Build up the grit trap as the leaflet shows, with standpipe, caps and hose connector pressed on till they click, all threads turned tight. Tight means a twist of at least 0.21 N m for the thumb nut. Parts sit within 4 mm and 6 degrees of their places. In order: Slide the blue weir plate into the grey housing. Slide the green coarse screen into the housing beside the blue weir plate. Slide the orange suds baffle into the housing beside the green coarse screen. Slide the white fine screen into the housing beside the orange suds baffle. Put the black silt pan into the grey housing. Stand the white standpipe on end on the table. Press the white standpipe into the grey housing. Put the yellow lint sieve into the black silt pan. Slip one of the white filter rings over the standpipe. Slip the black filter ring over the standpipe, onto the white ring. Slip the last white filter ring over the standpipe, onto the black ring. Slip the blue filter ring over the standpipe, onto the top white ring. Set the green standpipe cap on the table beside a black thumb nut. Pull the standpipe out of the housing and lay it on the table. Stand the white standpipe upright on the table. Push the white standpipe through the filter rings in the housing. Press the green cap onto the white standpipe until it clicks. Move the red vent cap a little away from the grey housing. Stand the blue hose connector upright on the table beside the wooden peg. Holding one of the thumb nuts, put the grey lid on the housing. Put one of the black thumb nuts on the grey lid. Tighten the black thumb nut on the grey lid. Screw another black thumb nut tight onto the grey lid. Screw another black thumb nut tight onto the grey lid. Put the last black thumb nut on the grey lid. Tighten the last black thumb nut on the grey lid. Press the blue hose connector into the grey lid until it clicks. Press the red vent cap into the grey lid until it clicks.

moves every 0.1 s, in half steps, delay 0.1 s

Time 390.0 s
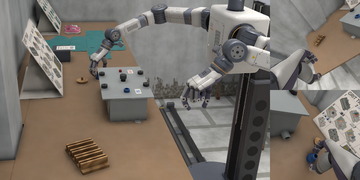C524 R452683715501600500423501436040t515519624i524574625m506574626r490540566l479539560e536610773 L555635527500600500598500518042t515482624i524424626m507425626r490460566l478460559e658608529

R500520500t500504500i500495500m500494500
Rt500504500i500495500m500494500
Rt500504500i500495500m500494500
Rt500499500i500495500m500494500
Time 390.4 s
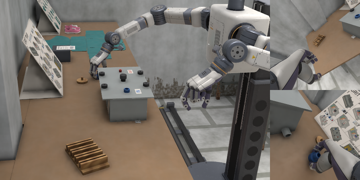C524 R452686715500600500423501436032t515522624i524569626m506568626r490540566l479539560e536611772 L555635527500600500598500518042t515482624i524424626m507425626r490460566l478460559e658608529

Rt501506499i500497500m500497499
Rt502519495i499493497m500493496r500501498l500500498
Rt503532490i498489496m500489494r500500497l501500497
Rt503532489i498486495m500487494
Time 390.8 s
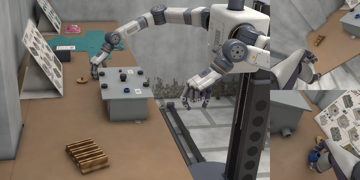C524 R452686715500600500423500436028t515524624i524568625m506566625r490541564l479539558e536611772 L555635527500600500598500518042t515482624i524424626m507425626r490460566l478460559e658608529

Ri498485495m499485494r500500497l501501497
Rr500500497
Rl501500498
Rr500500497l500500498
